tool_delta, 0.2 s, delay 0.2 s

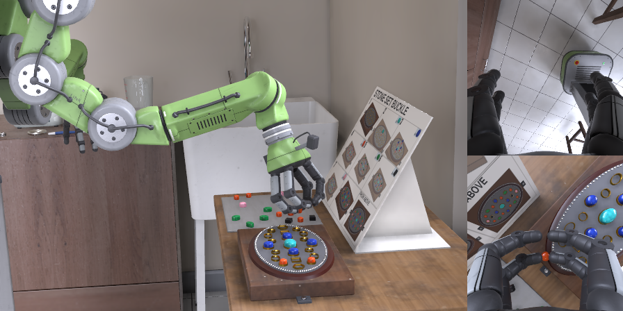R 129 468 1486, 32 91 -27, -66 0 -75, 6, tips 18 -11 131, 18 11 130, -18 13 132, -18 -12 131. L -458 455 2163, 0 100 0, 48 0 -88, 126, tips 18 74 147, 18 -74 147, -18 -74 147, -18 74 147. Base. Camera 541, -1 23 97, 100 4 0

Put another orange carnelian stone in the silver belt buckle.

R512532516499500500500t500500500i500500500m500495497r500505498 L500500500500500500500 B500500500
